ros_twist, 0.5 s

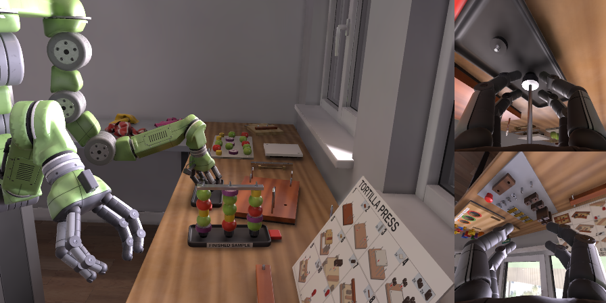R 425 -482 246, 57 -36 -74, 54 84 0, 53, tips 18 -35 146, 18 34 146, -18 34 146, -18 -34 146. L 492 349 35, 20 28 -94, -82 57 0, 28, tips 18 22 147, 18 -22 147, -18 -22 147, -18 22 147. Base. Camera 620 -1003 585, -4 96 -29, 100 5 2

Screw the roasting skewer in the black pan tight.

right_twist: {linear: {x: 0.000, y: 0.000, z: 0.000}, angular: {x: 0.00, y: 0.00, z: 0.00}}
right_gripper: {position: 0.053}
right_thumb: {thumb_x: 0.000, thumb_y: 0.000, thumb_z: 0.000}
right_index: {index_x: 0.000, index_y: 0.000, index_z: 0.000}
right_middle: {middle_x: 0.000, middle_y: 0.000, middle_z: 0.000}
right_ring: {ring_x: 0.000, ring_y: 0.000, ring_z: 0.000}
left_twist: {linear: {x: -0.002, y: 0.000, z: -0.003}, angular: {x: 0.00, y: 0.01, z: 0.00}}
left_gripper: {position: 0.009}
left_thumb: {thumb_x: 0.000, thumb_y: -0.016, thumb_z: 0.000}
left_index: {index_x: 0.000, index_y: 0.015, index_z: 0.000}
left_middle: {middle_x: 0.000, middle_y: 0.018, middle_z: 0.000}
left_ring: {ring_x: 0.000, ring_y: -0.015, ring_z: 0.000}
cmd_vel: {linear: {x: 0.000, y: 0.000}, angular: {z: 0.000}}
